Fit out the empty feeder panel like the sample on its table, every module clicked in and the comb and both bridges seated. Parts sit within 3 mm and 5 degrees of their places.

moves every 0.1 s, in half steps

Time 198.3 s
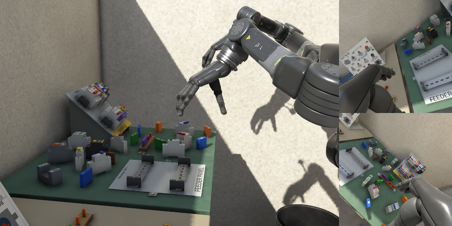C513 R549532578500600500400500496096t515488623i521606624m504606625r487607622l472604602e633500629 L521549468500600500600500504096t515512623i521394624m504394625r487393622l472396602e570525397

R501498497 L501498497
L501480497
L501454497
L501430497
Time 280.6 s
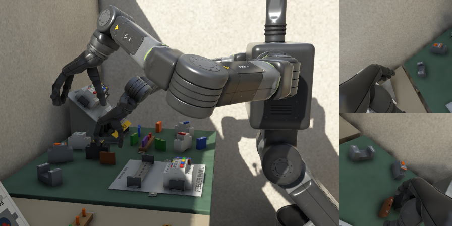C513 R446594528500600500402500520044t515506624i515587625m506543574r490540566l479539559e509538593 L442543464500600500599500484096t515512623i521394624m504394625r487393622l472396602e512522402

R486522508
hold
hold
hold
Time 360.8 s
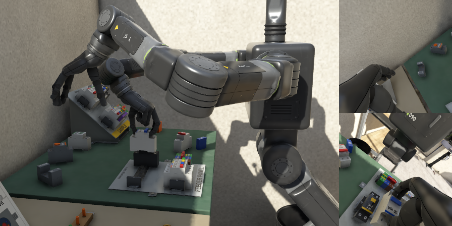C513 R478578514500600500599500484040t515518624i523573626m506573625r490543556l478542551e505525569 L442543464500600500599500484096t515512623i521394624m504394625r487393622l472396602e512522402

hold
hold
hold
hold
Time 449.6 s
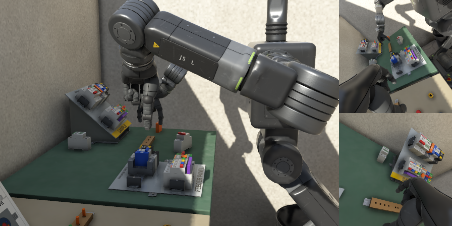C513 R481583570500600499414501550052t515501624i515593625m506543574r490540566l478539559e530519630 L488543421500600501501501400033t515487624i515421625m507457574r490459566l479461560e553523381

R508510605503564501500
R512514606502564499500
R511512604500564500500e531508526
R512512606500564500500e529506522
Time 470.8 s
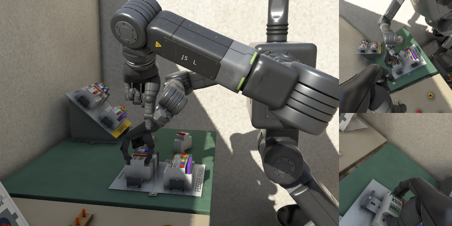C513 R475596497498600498401498516039t514518623i524573625m506573624r489542556l478542551e508547573 L489543421500600501501501400033t515487624i515421625m507457574r490459566l479461560e553523381

R502522504
R502512504500500500500
R501500502
R501490502
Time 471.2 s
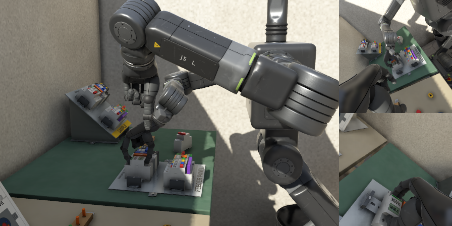C513 R475596497498600498401498516040t515518624i524573625m506573624r489542556l478542551e508547573 L488543420500600501501501400033t515487624i515421625m507457574r490459566l479461560e553523381

R501490502
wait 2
Li500499501
L502498504t500503500i501495501m499500504
Lt500510501i503487501m499495523
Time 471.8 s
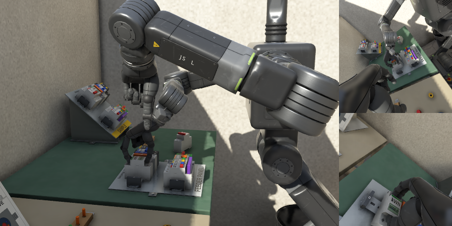C513 R475595497498600499401498516040t515518624i524573625m506573625r489542556l478542551e508547573 L488543421500600501501501400035t515487625i515419626m506457575r490459566l479461560e553523381

Lt500519500i505483500m498471544
Lt500521498i506480498m498446544
Lt500515498i506487498m500449527
Lm503467506
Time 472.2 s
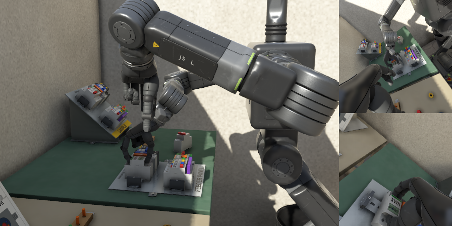C513 R475595497498600499401498516040t515518624i524573625m506573625r489542556l478542551e508547573 L488543421500600501501501400092t515510624i522396625m504409626r490459566l479461560e553523381

Lm502484499
hold
hold
hold
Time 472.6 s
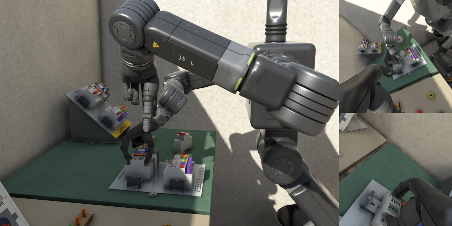C513 R475595497498600499401498516040t515518624i524573625m506573625r489542556l478542551e508547573 L488543421500600501501501400096t515512623i524395624m506394625r490459566l479461560e553523381

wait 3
R503494501t501517497i499492498m500493498
R503496501499500503500t500507499i500497499m500497499
Rt500499500i500501500m500501500
Rt500499500i500501500
R503498501t500499500i500502500m500502500
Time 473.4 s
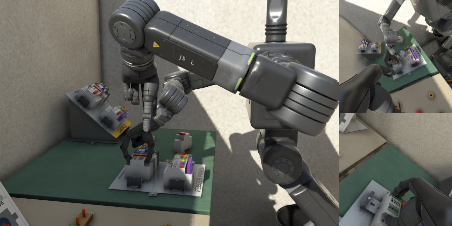C513 R475595497497600498401497516043t514516624i524574625m506574625r489542556l478542551e508547573 L488543421500600501501501400096t515512623i524395624m506394625r490459566l479461560e553523381

R503494501t500498500i500502500m500502500
R503472501t500496500i500505500m500505500r500500501l500500501
R501444506500498500500t501497500i500505500r500500503
R498426520500490500500t501499500r500499503l501498505e490458524
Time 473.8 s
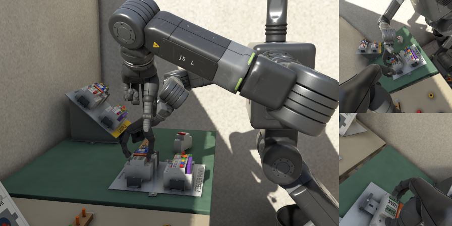C513 R475589497497600498401497515051t515513624i524579625m506579625r490542557l478542552e507544574 L488543421500600501501501400096t515512623i524395624m506394625r490459566l479461560e553523381

R495422544502480499500m500502500r500498507l501499503e494452553
R488426575501464497500l500499502e505454598
R484434600501452497500r500500504l501498503
R481440614500446500500r500500502
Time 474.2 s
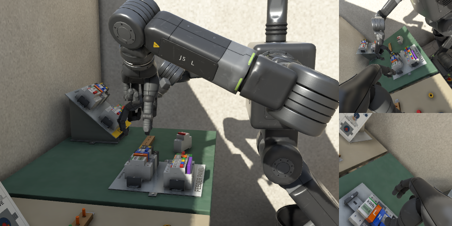C513 R472574510498600499400498492052t515513624i524580625m506580625r490540564l478539556e509535593 L488543421500600501501501400096t515512623i524395624m506394625r490459566l479461560e553523381

R481440614500444500500r500500502l501499503
R482440612502444499500
R483440609502446499500
R481440610502446499500l500501501
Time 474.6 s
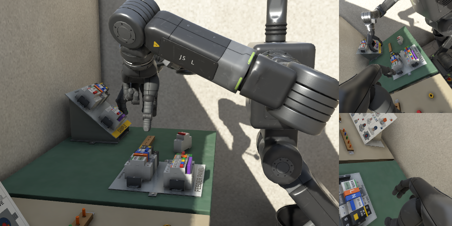C513 R469562534499600499411498454052t515513624i524580625m506581625r490540566l479538559e520530618 L488543421500600501501501400096t515512623i524395624m506394625r490459566l479461560e553523381

R481440614502444499500
R481440614502444499500
R483440614502444499500
R483440609502444499500
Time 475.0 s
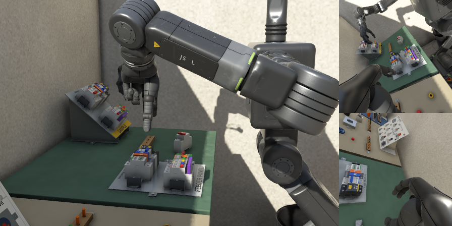C513 R465550557500600499436499423052t515513624i524580625m506581625r490540566l478539559e530527630 L488543421500600501501501400096t515512623i524395624m506394625r490459566l479461560e553523380

R482444606500444500500
R487464588501454502500e497484499
R491486565501466502500e500488500
R498498536502482499500e497494497
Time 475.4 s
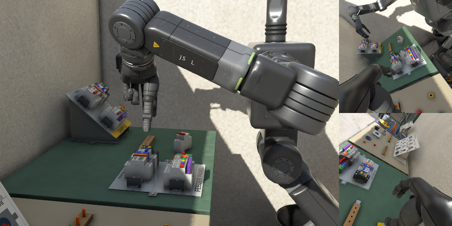C513 R461542576499600499464499407052t515513624i524580625m506581625r490540566l478539559e531525631 L488543421500600501501501400096t515512623i524395624m506394625r490459566l479461560e553523381

R501500513502494499500
hold
hold
R501500502
